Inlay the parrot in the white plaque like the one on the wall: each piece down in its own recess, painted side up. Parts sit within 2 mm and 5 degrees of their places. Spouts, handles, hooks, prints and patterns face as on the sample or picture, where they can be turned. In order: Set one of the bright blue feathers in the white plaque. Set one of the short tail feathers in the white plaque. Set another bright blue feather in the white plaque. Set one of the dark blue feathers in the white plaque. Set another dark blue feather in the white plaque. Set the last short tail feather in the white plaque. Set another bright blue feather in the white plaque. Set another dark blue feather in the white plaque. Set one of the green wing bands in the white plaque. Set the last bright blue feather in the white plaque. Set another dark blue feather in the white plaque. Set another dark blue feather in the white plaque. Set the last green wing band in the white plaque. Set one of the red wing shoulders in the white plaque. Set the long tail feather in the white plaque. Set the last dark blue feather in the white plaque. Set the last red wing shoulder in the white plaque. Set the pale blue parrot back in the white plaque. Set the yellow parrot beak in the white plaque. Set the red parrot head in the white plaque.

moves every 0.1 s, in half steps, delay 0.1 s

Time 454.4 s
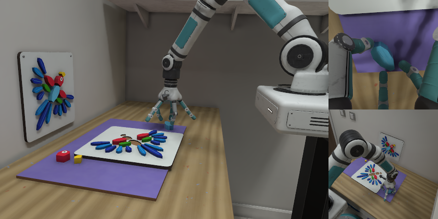C513 R512574520499600499466500594063t500461647i612464630m523532647r477532647l390465632e562433478

hold
R503498499500500500500
hold
hold
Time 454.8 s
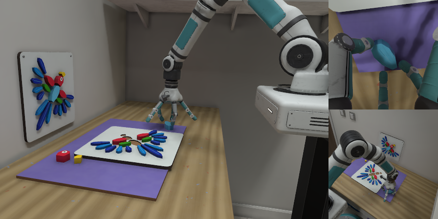C513 R513575521500600500468500595063t500461647i612464630m523532647r477532647l390465632e562434478

R501502498
R501508498
R501512498
R502514501
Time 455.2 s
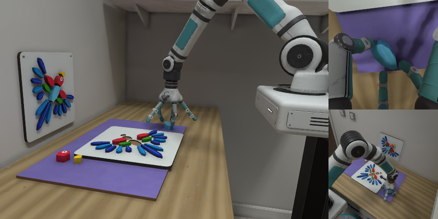C513 R513576521500600500468500595063t500461647i612464630m523532647r477532647l390465632e562434479

R502512501
R503510499
hold
hold
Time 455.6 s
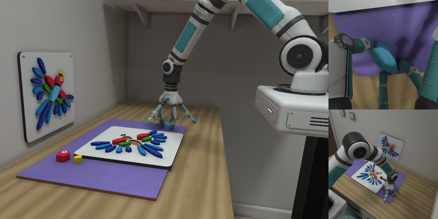C513 R513578521500600500468500595063t500461647i612464630m523532647r477532647l390465632e561436480

Rt500503500m498498500r501498500l497499497
Rt500506500m496495500r503495500
hold
Rt500506500m496495500r503496500
